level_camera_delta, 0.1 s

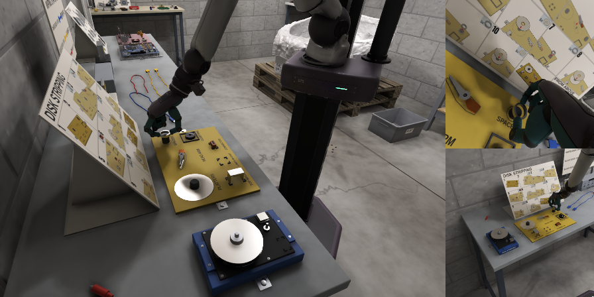R -167 423 682, 0 100 0, -93 0 -37, 16, tips 17 25 107, 18 67 108, 6 45 64, -10 41 57, -22 41 52. Base. Camera 451, 1 56 83, 100 -2 0

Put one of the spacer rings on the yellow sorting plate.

R500505500500500500485t500502499i501495498m500500500r500499501l501499501 B500500500
